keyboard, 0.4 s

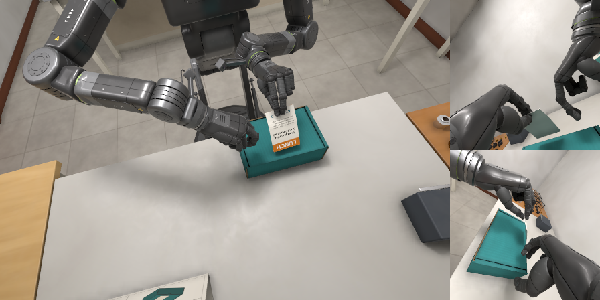R -32 526 312, 11 99 -1, 99 -11 -8, 46, tips 15 16 124, 23 77 125, 6 78 125, -10 40 66, -22 39 59. L 79 479 369, 24 58 -78, -29 81 51, 0, tips 16 -41 124, 23 -49 125, 9 -51 125, -10 -43 56, -22 -42 51. Base. Camera 1467, -11 87 48, 99 12 0

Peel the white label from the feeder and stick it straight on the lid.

L> thumb 1 -1 1 index 0 -1 1 middle 1 1 0
